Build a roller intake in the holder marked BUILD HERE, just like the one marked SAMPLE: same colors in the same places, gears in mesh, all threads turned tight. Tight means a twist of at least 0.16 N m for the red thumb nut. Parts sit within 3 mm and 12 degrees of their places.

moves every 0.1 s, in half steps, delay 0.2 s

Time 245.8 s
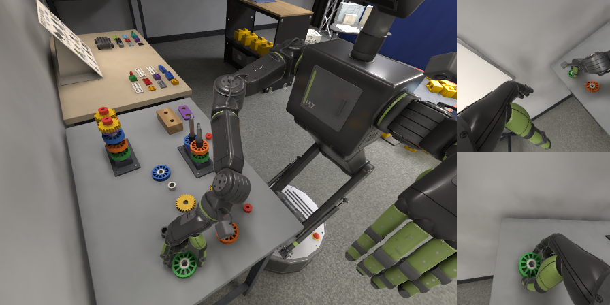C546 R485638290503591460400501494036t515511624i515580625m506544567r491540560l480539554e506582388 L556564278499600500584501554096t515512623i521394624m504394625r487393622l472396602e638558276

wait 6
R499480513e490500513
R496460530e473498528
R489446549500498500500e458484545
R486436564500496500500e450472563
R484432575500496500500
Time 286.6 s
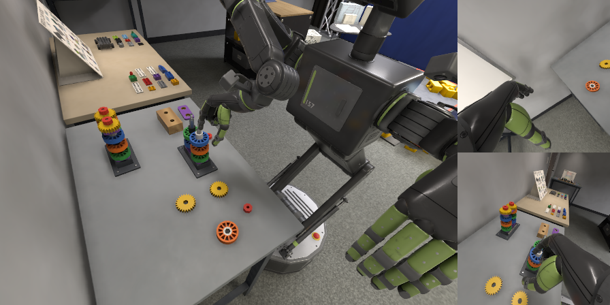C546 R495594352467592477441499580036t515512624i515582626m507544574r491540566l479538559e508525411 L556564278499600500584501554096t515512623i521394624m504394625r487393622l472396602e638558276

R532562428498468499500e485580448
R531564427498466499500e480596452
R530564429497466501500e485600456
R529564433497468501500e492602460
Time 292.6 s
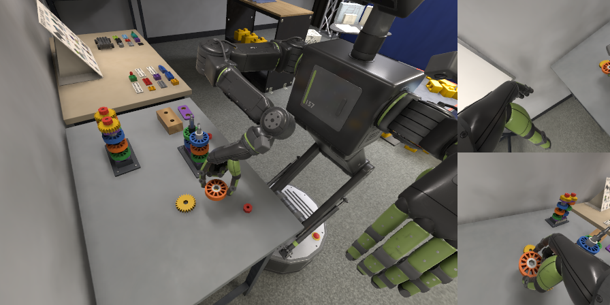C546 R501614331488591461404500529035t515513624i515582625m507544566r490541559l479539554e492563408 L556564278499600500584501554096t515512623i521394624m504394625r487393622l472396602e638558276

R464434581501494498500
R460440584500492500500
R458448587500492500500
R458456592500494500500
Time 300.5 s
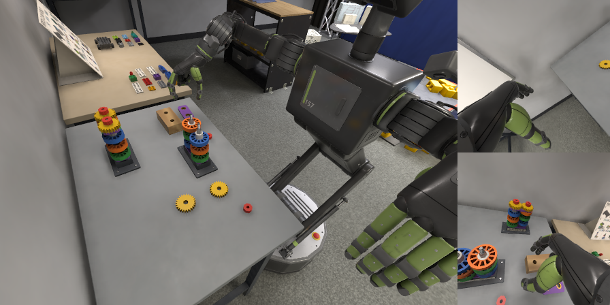C546 R471601412503596474400500490059t515509625i524584626m506583625r490541566l479539559e506568501 L556564278499600500584501554096t515512623i521394624m504394625r487393622l472396602e638558276

R481556573516474505500t500501500i500499500r500499500l501500500
R482556571516474505500t500504500i500497500m500496500r500500499l500500499
R482556571517474506500t500497500i500500499m500501500r500500502l500500501
R483556567516476508500i500500499l500500501e544512520
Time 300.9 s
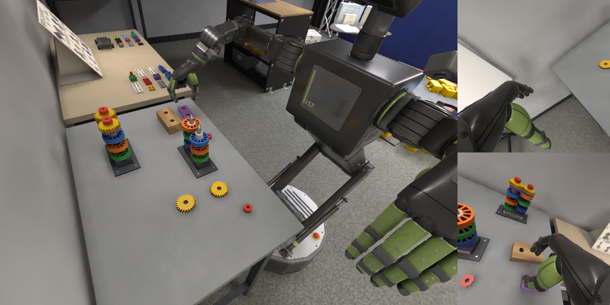C546 R466614429504599487404500471052t515514625i524582626m506581625r490540565l479539558e520573511 L556564278499600500584501554096t515512623i521394624m504394625r487393622l472396602e638558276

R485554559515478507500i500501500m500502500e538510519
R489544545511484505500e526508511
R494534529505490503500
R496522514
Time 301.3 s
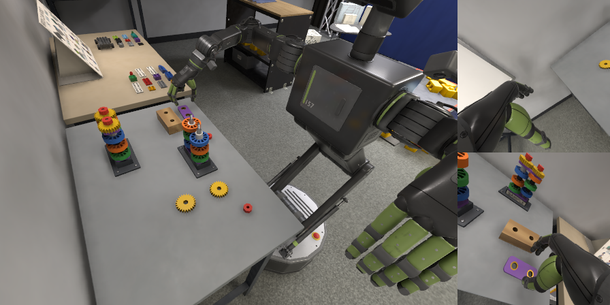C546 R462626444501600499411500455055t515512625i524582625m506582625r490540566l479539559e529575516 L556563279499600500584501554096t515512623i521394624m504394625r487393622l472396602e638558276

R498512508502498501500
R501506503
hold
R501498498
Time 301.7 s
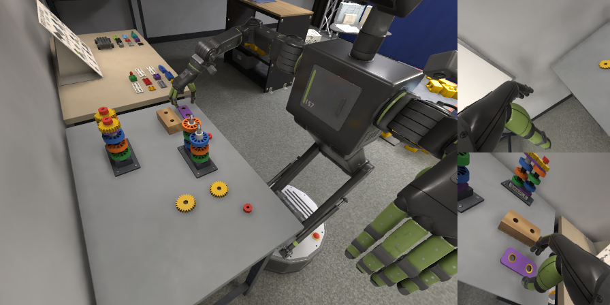C546 R461631447499600501413500451055t515512625i524582625m506582625r490540566l479539559e532576517 L556564279499600500584501554096t515512623i521394624m504394625r487393622l472396602e638558276

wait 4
R499498497
hold
hold
hold
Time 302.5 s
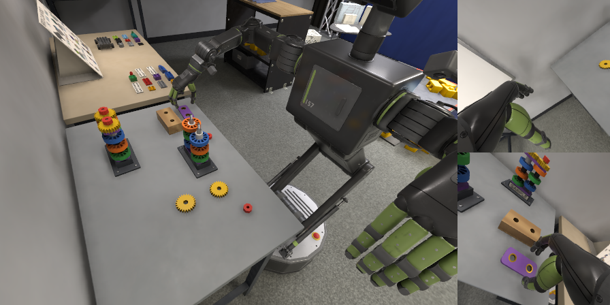C546 R461631447500600501413500452055t515512625i524582625m506582625r490540566l479539559e531576517 L556563279499600500584501554096t515512623i521394624m504394625r487393622l472396602e638558276

R505512491498500499500
R508526484
R507532485
R504530490
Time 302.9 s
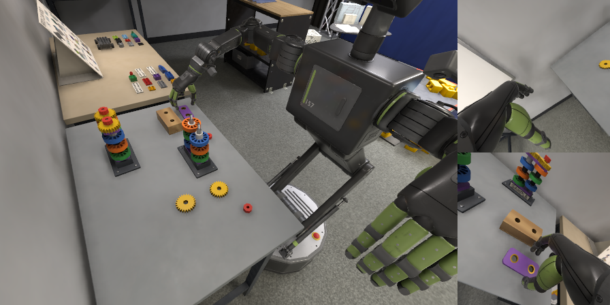C546 R462633446500600500412500452055t515512625i524582625m506582625r490540566l479539559e531576517 L556563279499600500584501554096t515512623i521394624m504394625r487393622l472396602e638558276

R502520497
R500510500
R500504500
hold
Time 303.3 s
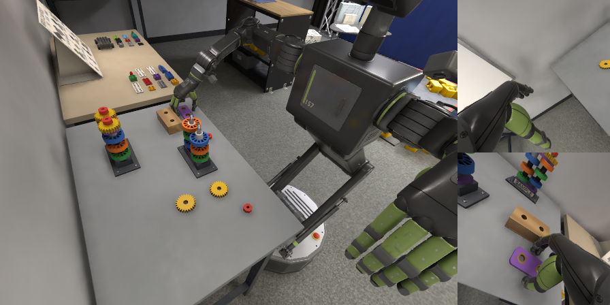C546 R463639444500600500412500452056t515512625i524582625m506582625r490540566l479539559e529575516 L556564278499600500584501554096t515512623i521394624m504394625r487393622l472396602e638558276

hold
R500502500501500498500
R500504500
hold
hold
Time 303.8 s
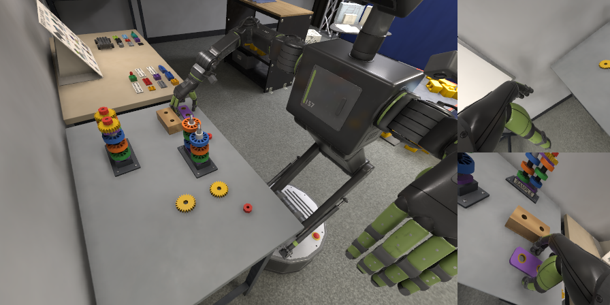C546 R463639444501600501412501452056t515511625i524582625m506582625r490540566l479539559e528575516 L556564278499600500584501554096t515512623i521394624m504394625r487393622l472396602e638558276

Rt501501499
hold
Rt501506499i500495500m500495500
Rt500505500
Rt500505500i500495500
Rt499504501i500495500m500495500
Ri500495500m500496500
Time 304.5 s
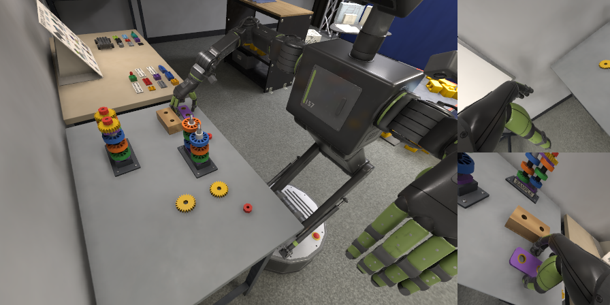C546 R462639444500600500413500452049t516515624i524581625m506579625r490540566l479539559e528575516 L556564278499600500584501554096t515512623i521394624m504394625r487393622l472396602e638558276

Rt500504500i500495500m500496500
R502504501501500498500t500499500i500495500m500501500
Ri500495500m500501500
Ri500495500
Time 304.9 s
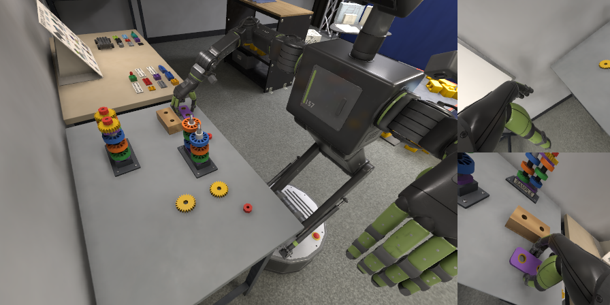C546 R463639444501600500412501452042t515518624i524576625m506575625r490540566l479539559e528575516 L556563278499600500584501554096t515512623i521394624m504394625r487393622l472396602e638558276

Ri500494500
Rt500501500i500499500
Rt500506499i499497499m500498499r500500499
Rt501511499i499495499m500496499r500500497l500500498
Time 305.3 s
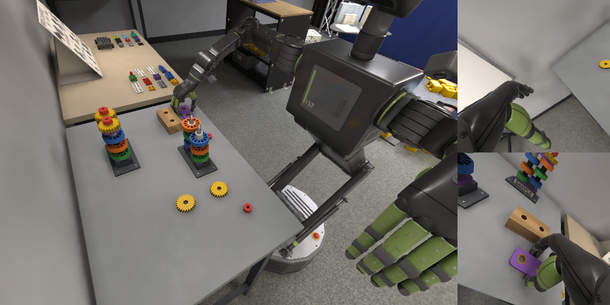C546 R462639444500600500412501452043t515516624i524573626m506576625r490540566l479539559e528575516 L556564278499600500584501554096t515512623i521394624m504394625r487393622l472396602e638558276

Rt501512498i499493499m500495499l501500497
Rr500500497
R501500503i499491498m500494499r500500497l501501497
R501498503i499492499r500500497
R502496501t501510499i499492499r500500497l500500498
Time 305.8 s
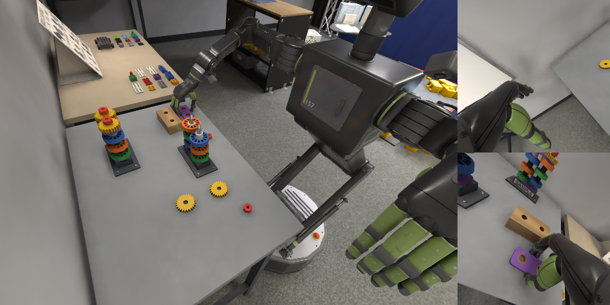C546 R463639444501600500412501452040t515519624i524574626m506574625r490540563l479539557e528575516 L556564278499600500584501554096t515512623i521394624m504394625r487393622l472396602e638558276

R501494498t501511498m500496499r500500497l500500498
hold
Rt501512498r500501497l500501498
hold
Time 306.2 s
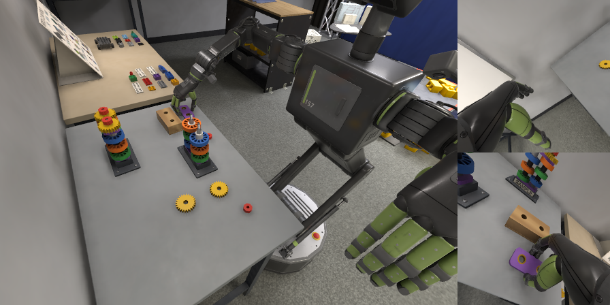C546 R463638444501600501412501452039t515518624i524572626m507573625r490540560l479540554e528575516 L556563279499600500584501554096t515512623i521394624m504394625r487393622l472396602e638558276

hold
Rr499501499l500501499
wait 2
Rr500501499l501499501
hold
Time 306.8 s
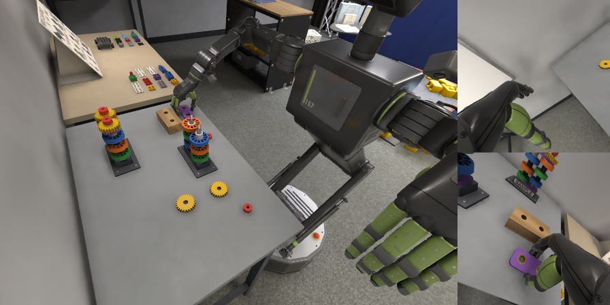C546 R463638444501600501412501452039t515518624i524573626m507573625r490542557l479540552e528575516 L556563279499600500584501554096t515512623i521394624m504394625r487393622l472396602e638558276

hold
Rl501499501
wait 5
R501478494
R502456485
R504438467500498500500
R504428451
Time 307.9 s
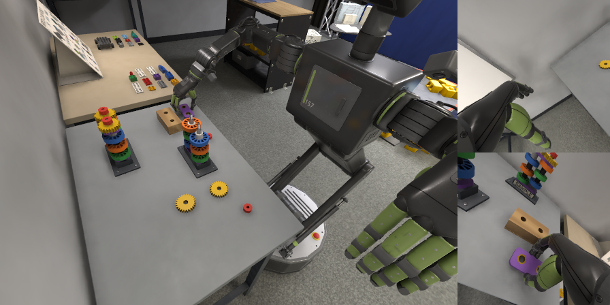C546 R463635443501600501412501452039t515518624i524573626m507573625r490542556l479540553e528575516 L556563279499600500584501554096t515512623i521394624m504394625r487393622l472396602e638558276

R504420444500498500500
R504418439
R505420438502498501500
R506420436
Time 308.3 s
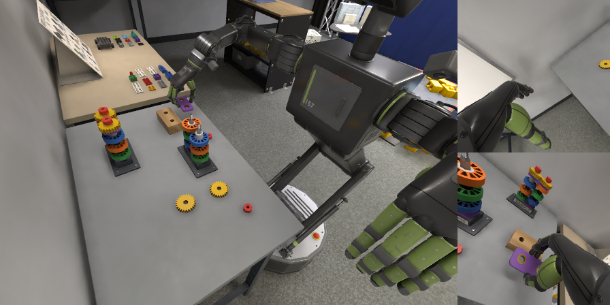C546 R464619432501600501413501451039t515518624i524573626m507573625r490542556l479540553e522574513 L556564278499600500584501554096t515512623i521394624m504394625r487393622l472396602e638558276

R507422431500498500500
R506426429e442466446
R507432424500498500500
R510440419500498500500
